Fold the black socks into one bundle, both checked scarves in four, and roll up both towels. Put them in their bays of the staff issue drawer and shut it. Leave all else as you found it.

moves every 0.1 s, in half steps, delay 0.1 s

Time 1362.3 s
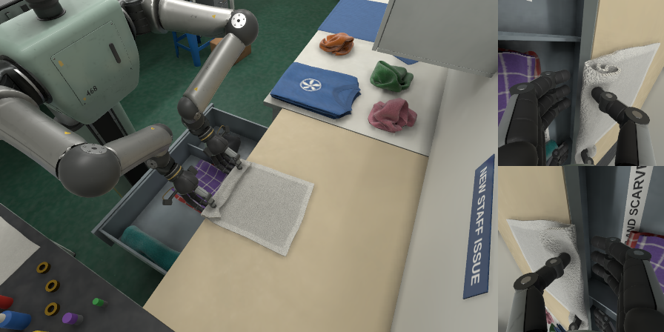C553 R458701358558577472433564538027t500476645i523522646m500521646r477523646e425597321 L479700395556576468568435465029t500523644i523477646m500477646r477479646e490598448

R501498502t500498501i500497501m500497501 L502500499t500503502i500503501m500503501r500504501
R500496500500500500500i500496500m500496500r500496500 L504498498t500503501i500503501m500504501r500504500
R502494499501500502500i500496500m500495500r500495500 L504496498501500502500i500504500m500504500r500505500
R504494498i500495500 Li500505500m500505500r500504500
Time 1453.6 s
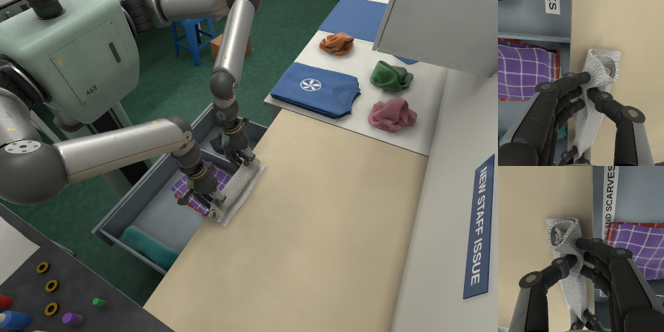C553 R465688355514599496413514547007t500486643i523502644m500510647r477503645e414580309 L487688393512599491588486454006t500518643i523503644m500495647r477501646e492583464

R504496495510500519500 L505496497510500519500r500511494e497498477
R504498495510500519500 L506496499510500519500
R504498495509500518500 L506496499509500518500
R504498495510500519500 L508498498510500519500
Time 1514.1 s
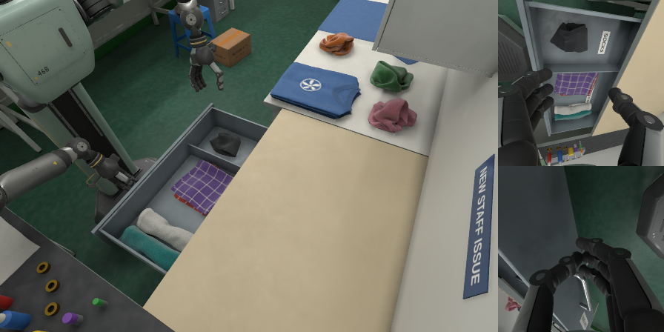C553 R373723392553584489429551548000t500494645i523502646m500509647r477502646e337631323 L456658462514594470587474459079t500549645i523453647m500453647r477452647e423580553

R516516487494502489500e502538526
Re506516515
hold
hold
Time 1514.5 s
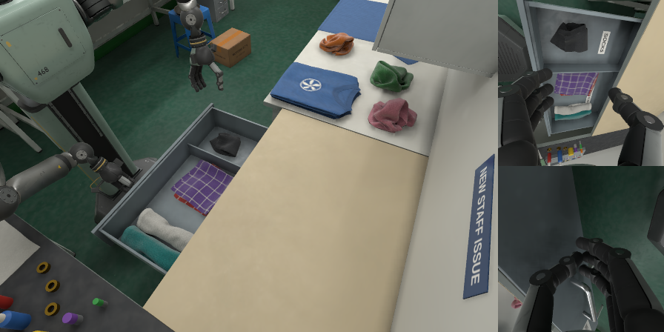C553 R376726389558580485433557547000t500494645i523502646m500509647r477502646e335640327 L456658462514594470587474459079t500549645i523453647m500453647r477452647e423580553

hold
hold
hold
R496498502
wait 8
R502498499499500498500e491504500
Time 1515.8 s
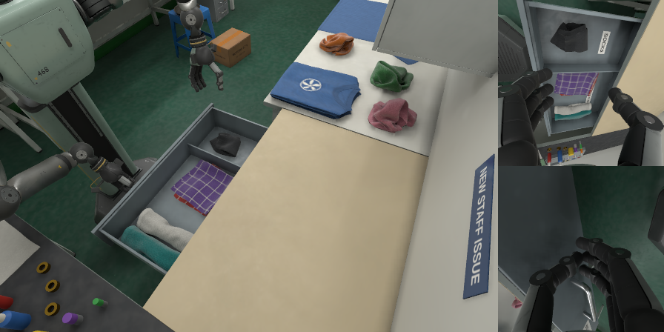C553 R376726389558580485433557547000t500494645i523502646m500509647r477502646e336640327 L456658462514594470587474459079t500549645i523453647m500453647r477452647e423580553

R505498497e482506496
R506498495e474504493
R505500493499500498500e476504492
R508498494e475504495
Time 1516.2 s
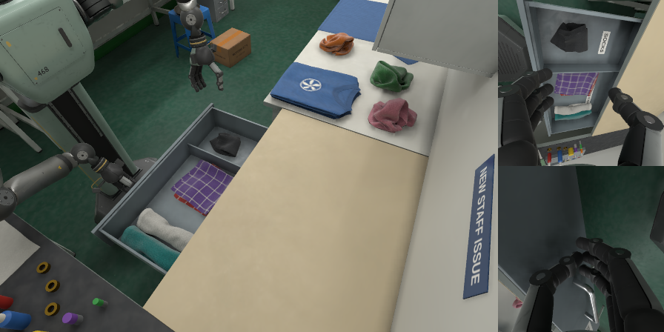C553 R378726389559579484434558547000t500494645i523502646m500509647r477502646e333641327 L456658462514594470587474459079t500549645i523453647m500453647r477452647e423580553

R509498495499500498500e477506494
R508498494e478504496
R506500495499500498500e479504495
R508498494e480504497
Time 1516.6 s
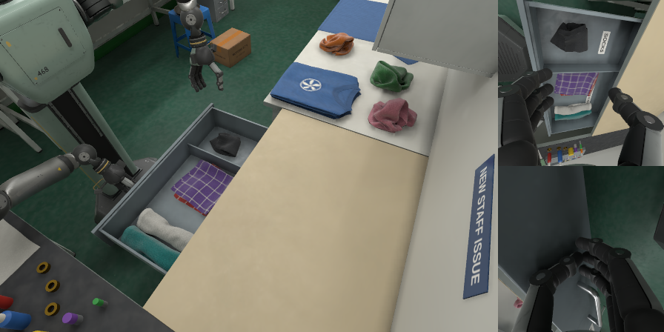C553 R380726387560579484434559546000t500494645i523502646m500509647r477502646e328642325 L456658462514594470587474459079t500549645i523453647m500453647r477452647e423580553

R510498493501500497500e478504496
R516498492501502497500e475504495
R520500487501502497500t500501499r500501500e469502493
R524500485499502498500e467500488
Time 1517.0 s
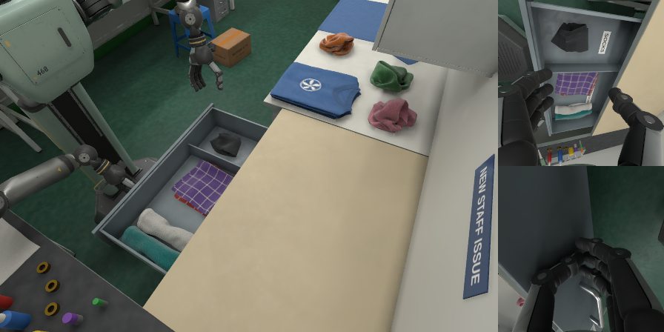C553 R382726387562577483436562546000t500496644i523502646m500510647r477502646e325644326 L455658462514594470587474459079t500549645i523453647m500453647r477452647e423580553

R524500485t500499499m500496499e468498490
R526498484502502499500e468496487
R527498483501500497500t500500499e468496487
R531498481r500499500
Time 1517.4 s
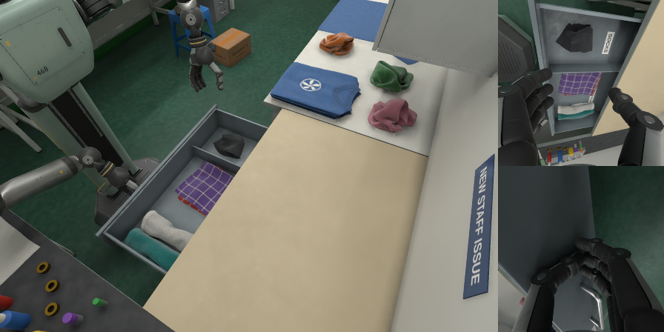C553 R386726384563575481438564545000t500496644i523502646m500510647r477503646e322645325 L456659462514594470587474459079t500549645i523453647m500453647r477452647e423580553

R533498481502502499500
R534498480501502497500
R534498480501502497500
R534498478501502497500t500506497i500496499m500492497r500496499
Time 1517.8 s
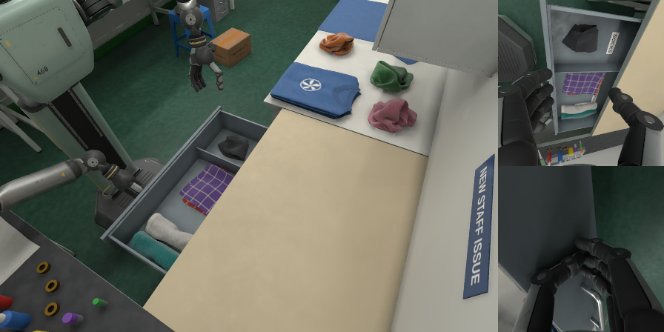C553 R392726381565573480439566544000t500497643i523502646m500511648r477502646e321645325 L456658462514594470587474459079t500549645i523453647m500453647r477452647e423580553

R534498478501502497500t500513492i500492496m500488495r500492496
R535498477499502498500t500514491i500492496m500487494r500492496
R537498476501502497500t500505496i500498499m500491496r500499499
R537498476500502496500t500506496i500497499m500489496r500497499
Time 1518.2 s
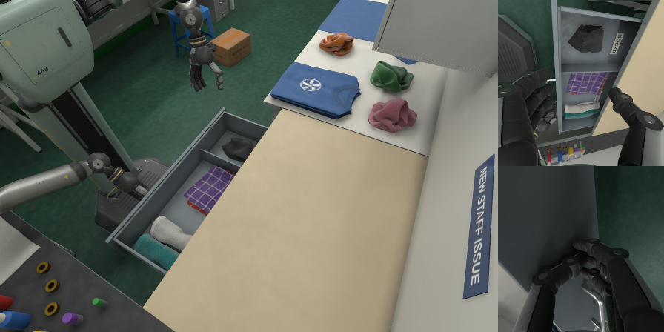C553 R398726378567571479441568544000t500500642i523499644m500512648r477499644e321644324 L456658462514594470587474459079t500549645i523453647m500453647r477452647e423580553

R537498476t500502498i500499500m500491497r500499500
R539498475498502496500t500499500i500501501m500493498r500501501
R539498475497502495500
R539498475497502495500
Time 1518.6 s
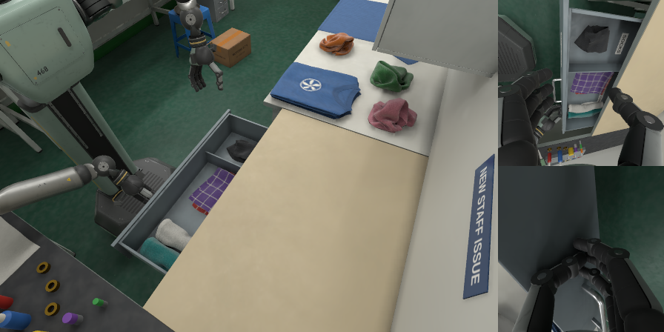C553 R404726375568570478443570543000t500499642i523500645m500512648r477500644e320644324 L455658462514594470587474459079t500549645i523453647m500453647r477452647e423580553

R539498475499504494500t500500501m500492498
R541498474498504492500
R541498474
R541498474498502496500
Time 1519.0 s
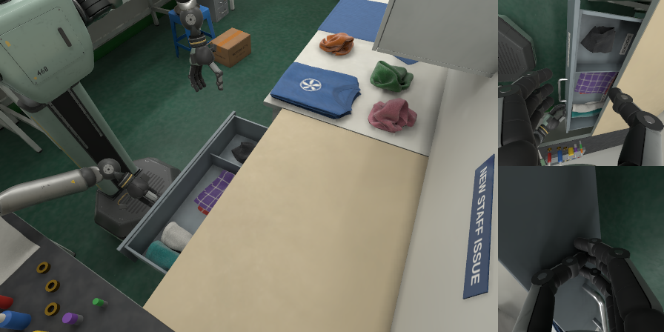C553 R410726372570567477446572543000t500500642i523500645m500512648r477501645e322644325 L456658462514594470587474459079t500549645i523453647m500453647r477452647e423580553

R541498474498502496500
R541498474
R540498472
R540498472e513494500
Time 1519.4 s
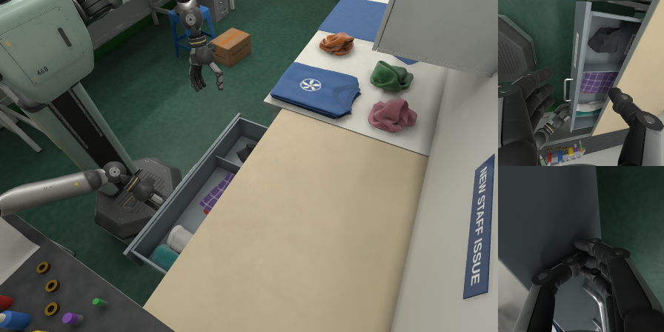C553 R416726369571566476446573543000t500500642i523501645m500512648r477501645e323644325 L456658462514594470587474459079t500549645i523453647m500453647r477452647e423580553

R540498472
R540498472
R540498472
R540498472
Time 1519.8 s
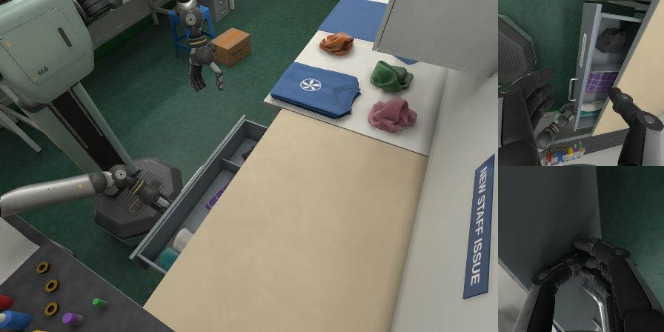C553 R422726366571567476446573543000t500500642i523501645m500512648r477501645e324643325 L456658462514594470587474459079t500549645i523453647m500453647r477452647e423580553

R540498472
R540498472
R540498472
R540498472
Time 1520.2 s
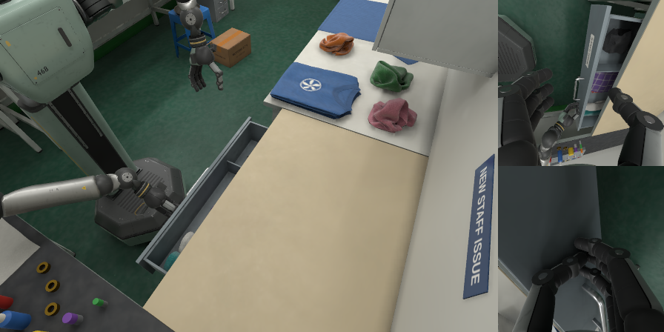C553 R429726362571567476446573543000t500500642i523501645m500512648r477501645e326643325 L456658462514594470587474459079t500549645i523453647m500453647r477452647e423580553

R540496472
R540496472
R540498472
R540498472
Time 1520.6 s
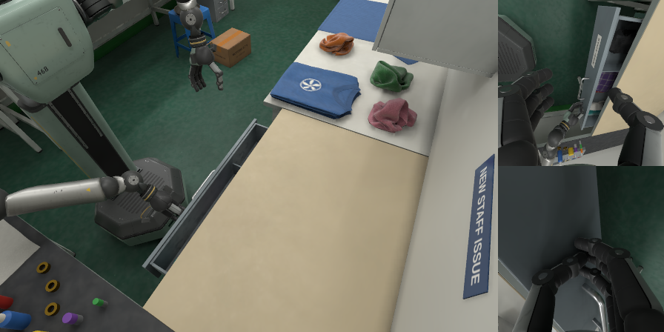C553 R435726359571567476446573543000t500500642i523501645m500512648r477501645e328643326 L456658462514594470587474459079t500549645i523453647m500453647r477452647e423580553

R538498473
R535496472
R533496473
R532498474
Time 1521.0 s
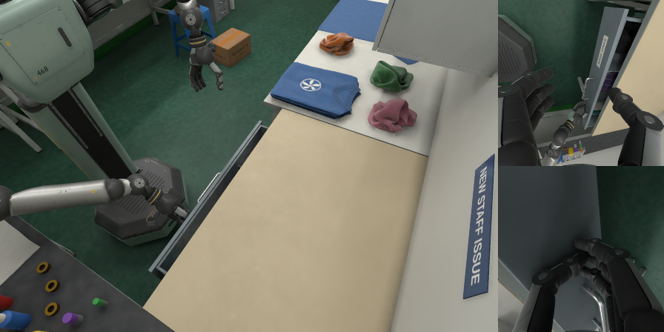C553 R441726356571567477446573543000t500500642i523501645m500512648r477501645e331644328 L456658462514594470587474459079t500549645i523453647m500453647r477452647e423580553

R528498476
R524496481
R520498483
R517498484
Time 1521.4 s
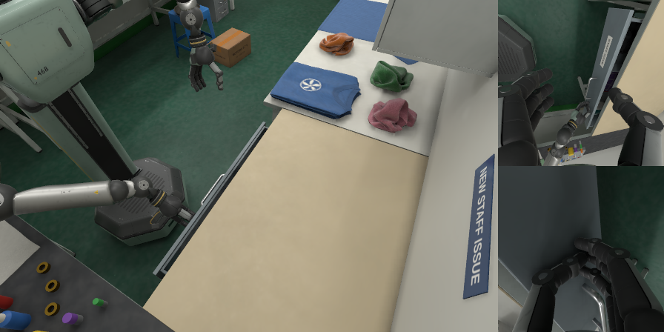C553 R444726354571567476446573542000t500500642i523501645m500512648r477501645e333644329 L456658462514594470587474459079t500549645i523453647m500453647r477452647e423580553

hold
hold
R512498485
R518498482
R523498479
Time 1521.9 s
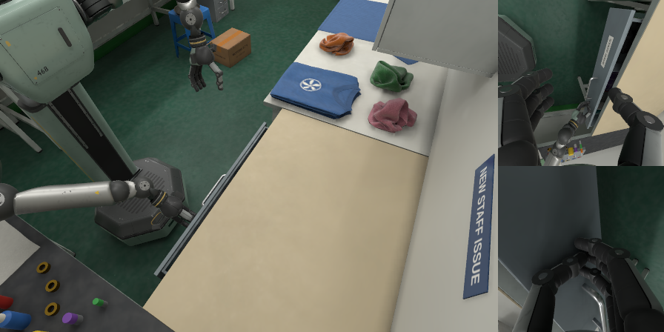C553 R445726354571566477446573542000t500500642i523501645m500512648r477501645e334644329 L456658462514594470587474459079t500549645i523453647m500453647r477452647e423580553

R525498478
R523498479
R523498479
R523498479
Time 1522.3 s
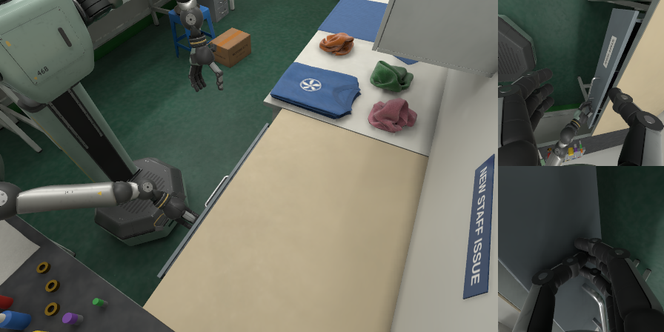C553 R448726352571566477446573542000t500500642i523501645m500512648r477501645e335644330 L456658462514594470587474459079t500549645i523453647m500453647r477452647e423580553

R525498478
R525498478
R523498479
R521498480
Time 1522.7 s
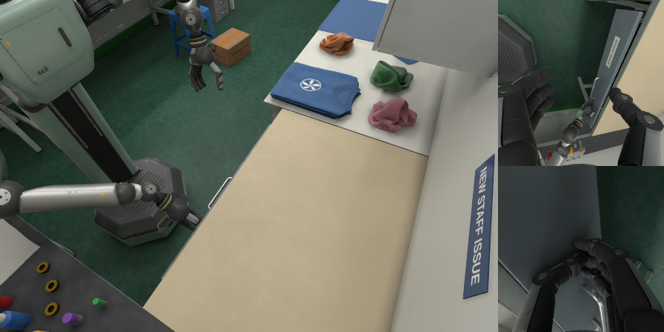C553 R451726351571566477446573542000t500500642i523501645m500512648r477501645e337644331 L456658462514594470587474459079t500549645i523453647m500453647r477452647e423580553

R521498480
R521498480
R521498480
R519496481
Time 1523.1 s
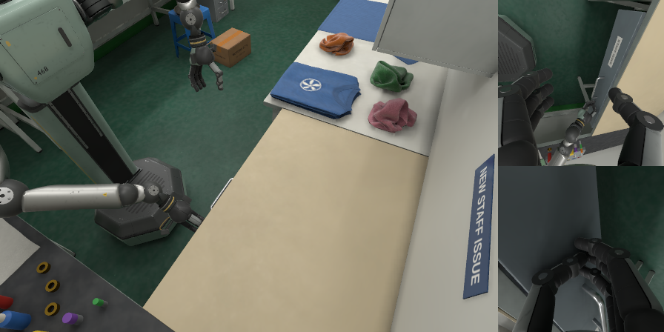C553 R454726349571566476446573542000t500500642i523501645m500512648r477501645e339644332 L456658462514594470587474459079t500549645i523453647m500453647r477452647e423580553

R518496484
R517496484
R517496484
hold
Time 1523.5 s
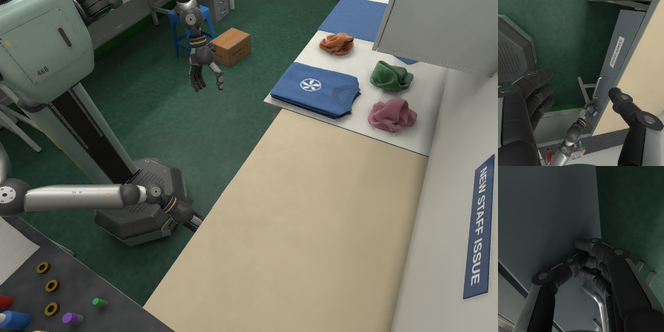C553 R456726348571566476446573542000t500500642i523501645m500512648r477501645e340644332 L456658462514594470587474459079t500549645i523453647m500453647r477452647e423580553

hold
hold
R510496485
R514496484
R517498484
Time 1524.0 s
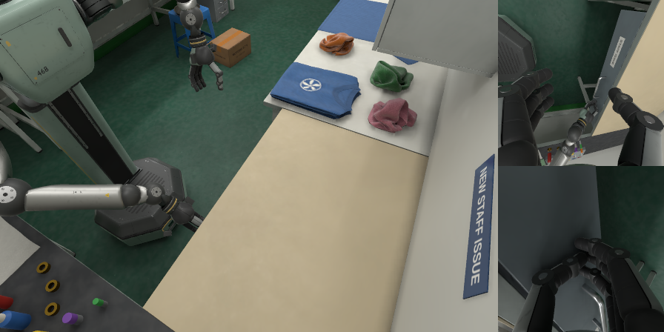C553 R456726348571566477446573542000t500500642i523501645m500512648r477501645e340643333 L456658462514594470587474459079t500549645i523453647m500453647r477452647e423580553

R517498484
R515496485
R516496483
hold
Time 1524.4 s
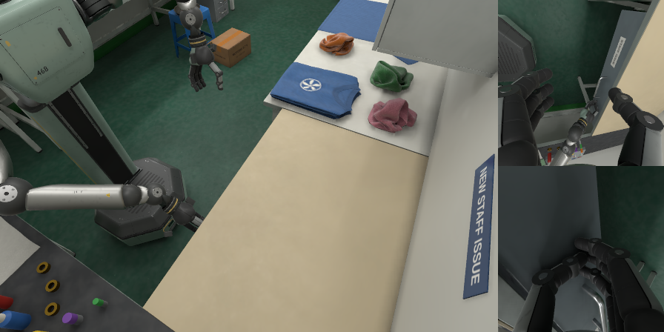C553 R457726348571567477446573542000t500500642i523501645m500512648r477501645e341643333 L455658462514594470587474459079t500549645i523453647m500453647r477452647e423580553

hold
R516498483
R518498482
hold
R519498481
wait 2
R508496489
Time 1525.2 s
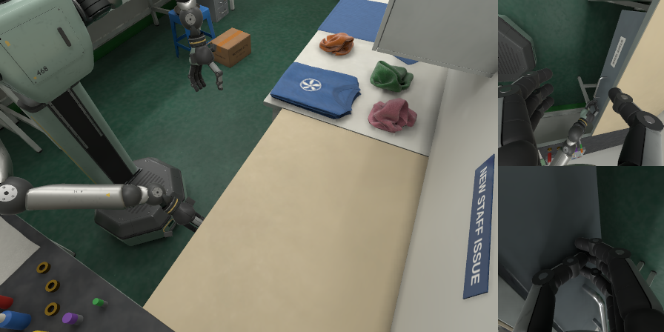C553 R457726347571567477446572542000t500500642i523502645m500512648r477502645e341643333 L455658462514594470587474459079t500549645i523453647m500453647r477452647e423580553

R495496496
R483496502
R473496509t500498501i500501500m500493497r500501500
R466494518
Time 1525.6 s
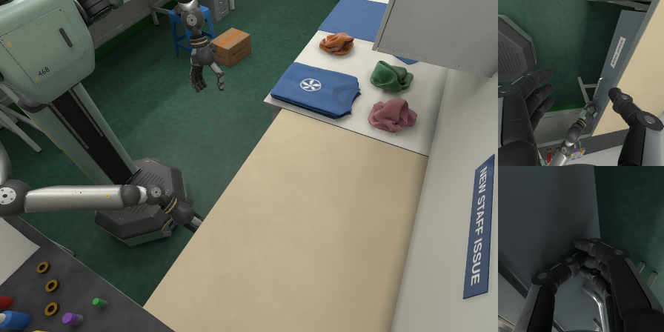C553 R455726347571566476447573543000t500498643i523500645m500511648r477501645e340643332 L456659462513594470587475459079t500549645i523453647m500453647r477452647e423580553

R466494518
R469494514501500502500t500497500i500505501m500498498r500504501
R470494516502500504500t500489501i500511501m500503499r500511501
R468494512502500504500t500485501i500515501m500507499r500515501
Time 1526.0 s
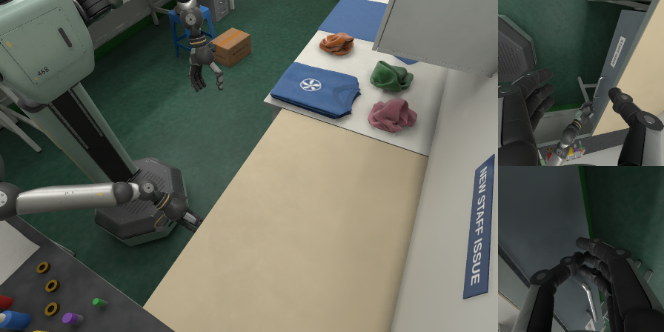C553 R448725351570567476446572543000t500496644i523504646m500511647r477504646e335643329 L456658462514594470587474459079t500549645i523453647m500453647r477452647e423580553

R467492510503498505500t500486501m500507500
R468490508503498505500e485488485
R468488508504500503500
R468488508502500504500i500502500
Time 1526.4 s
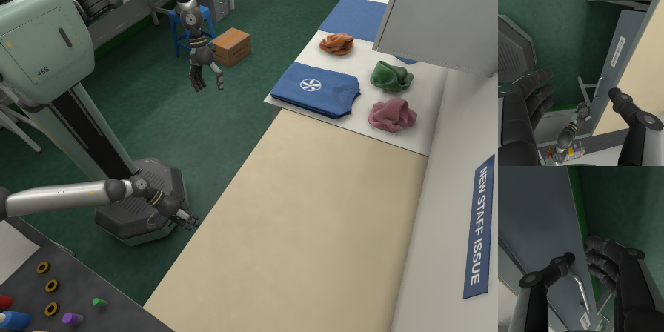C553 R441724353568570478443570544018t500482645i523517647m500517647r477517647e331642326 L456658462514594470587474459079t500549645i523453647m500453647r477452647e423580553

R467490506503498505500i500501500m500501500r500501500
R467488506503498505500
R469486505503500505500t500499500i500502500m500502500r500502500
R468484503504500507500t500495500i500505500m500505500r500505500
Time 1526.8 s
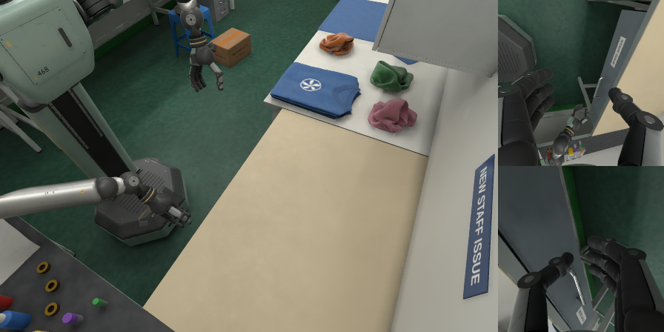C553 R434721355566573480440566545020t500480645i523518647m500518647r477518647e327640323 L456658462514594470587474459079t500549645i523453647m500453647r477452647e423580553

R470484502504498507500t500492500i500508500m500508500r500508500
R470482502505498509500t500489500i500510500m500510500r500510500
R469480501505498509500t500488500i500511500m500511500r500511500
R469478501505498509500t500488500i500512500m500512500r500512500
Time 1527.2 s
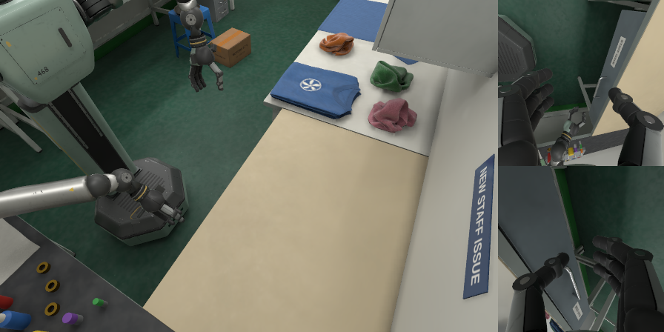C553 R428718356561577483436561546037t500472645i523527647m500526647r477527647e323638321 L456658462514594470587474459079t500549645i523453647m500453647r477452647e423580553

R470478500505498509500t500490500i500510500m500510500r500510500
R470474498503498510500
R469474496503498510500
R470474495505498509500
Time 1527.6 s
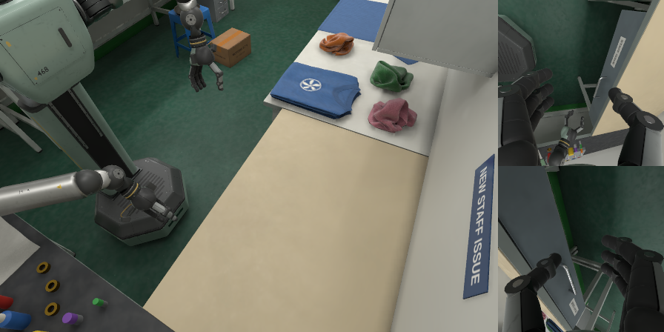C553 R421713356556582486431555547057t500462645i523537647m500537647r477537647e319635319 L456658462514594470587474459079t500549645i523453647m500453647r477452647e423580553

R470474495505500509500
R469472496505500509500
R470472495505498509500
R470472495505498509500
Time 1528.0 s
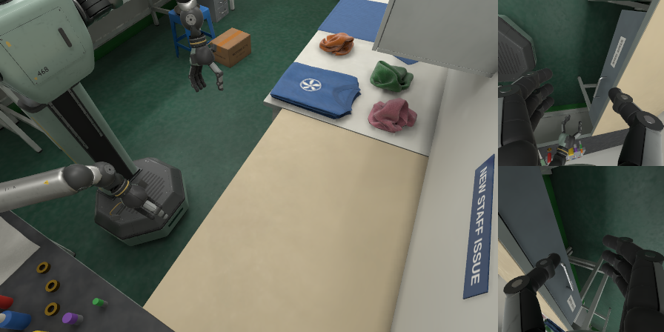C553 R414708355550586489427549548059t500461645i523538647m500538647r477538647e317632316 L456658462514594470587474459079t500549645i523453647m500453647r477452647e423580553

R473470496505498509500
R470472495504498512500
R472472494503498510500t500498500i500501500m500501500r500501500
R473472496505498509500t500495500i500505500m500505500r500505500
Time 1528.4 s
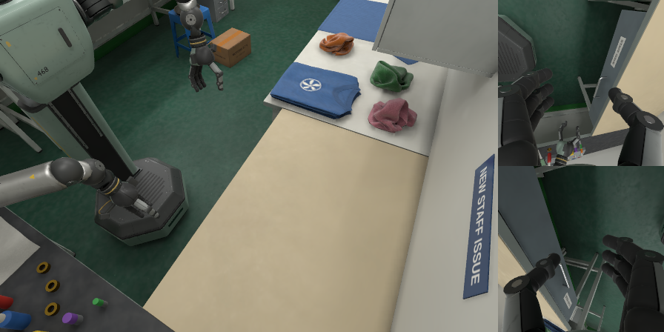C553 R408702354544589493423542548059t500461645i523538647m500538647r477538647e316627314 L456658462514594470587474459079t500549645i523453647m500453647r477452647e423580553

R472472494505500509500t500491500i500508500m500508500r500508500
R474470493505500509500t500489500i500511500m500511500r500511500
R474470493504498507500t500488500i500512500m500512500r500512500
R474470493502498508500t500488500i500512500m500512500r500512500e500472491
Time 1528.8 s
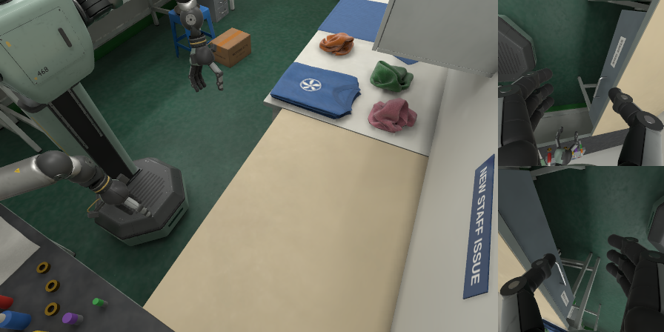C553 R402696352538592496420535549077t500452645i523547647m500547647r477547647e314623312 L456658462514594470587474459079t500549645i523453647m500453647r477452647e423580553

R474470493503498510500t500490500i500509500m500509500r500509500e501464488
R474468493505498509500e499460489
R474466493505500509500e495456487
R475466491505500509500e497456490
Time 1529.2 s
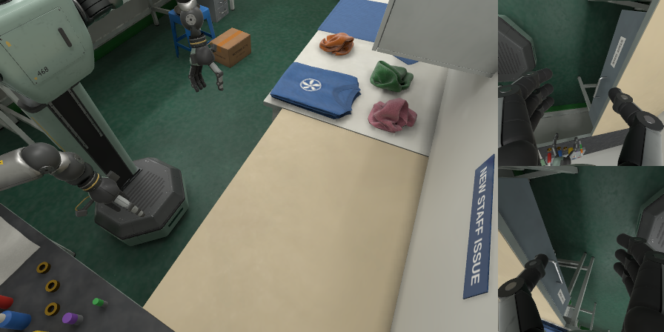C553 R396689351532595499418529549097t500442645i523557647m500557647r477557647e313616310 L456659462514594470587474459079t500549645i523453647m500453647r477452647e423580553

R476466492505498509500e495458491
R476468492505498509500e494460492
R477468492502498508500e495466494
R486480494e495478496
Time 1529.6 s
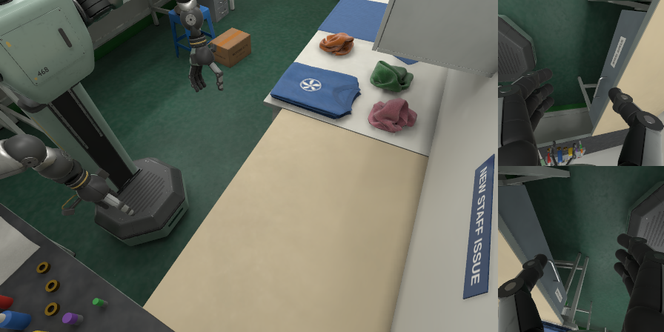C553 R391682349526596502415522549098t500441645i523557647m500557647r477557647e311606308 L456658462514594470587474459079t500549645i523453647m500453647r477452647e423580553

R493492499501500502500
R498498501
hold
hold
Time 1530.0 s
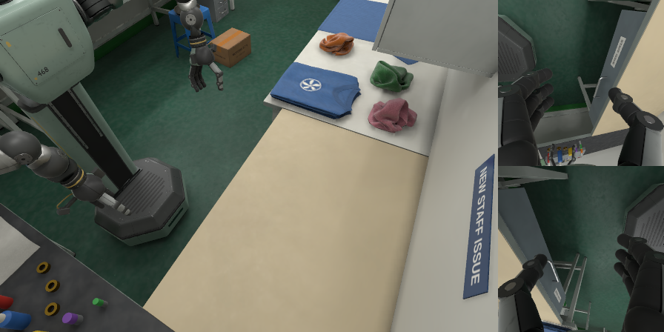C553 R390681348525597502415521548098t500441645i523557647m500557647r477557647e311603307 L456658462514594470587474459079t500549645i523453647m500453647r477452647e423580553

hold
hold
hold
R500498500
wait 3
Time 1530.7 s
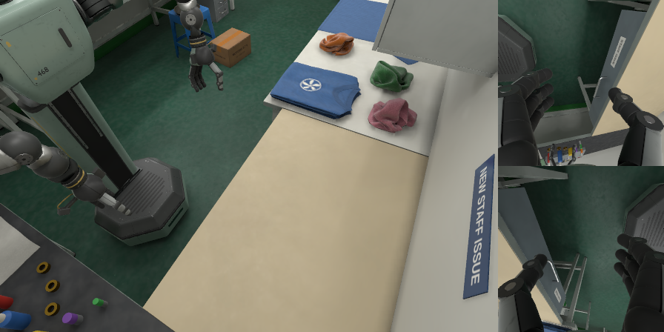C553 R390681348525597502415521548098t500441645i523557647m500557647r477557647e311603307 L456658462514594470587474459079t500549645i523453647m500453647r477452647e423580553

hold
hold
R498500501
hold
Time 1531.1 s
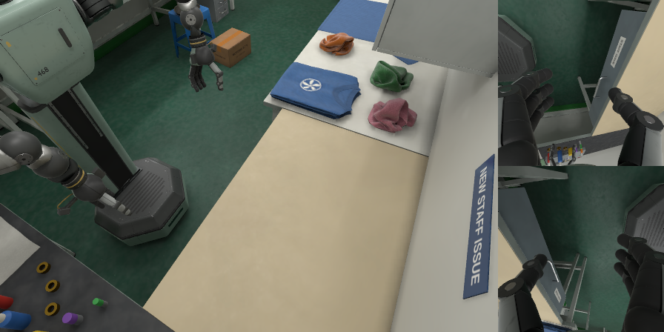C553 R390681348525597502415521548098t500441645i523557647m500557647r477557647e311603307 L456658462514594470587474459079t500549645i523453647m500453647r477452647e423580553

hold
R498498501
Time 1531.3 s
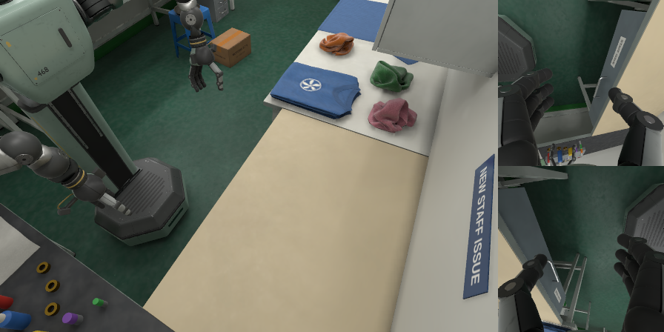C553 R390681348525597502415521548098t500441645i523557647m500557647r477557647e311603307 L456658462514594470587474459079t500549645i523453647m500453647r477452647e423580553

done
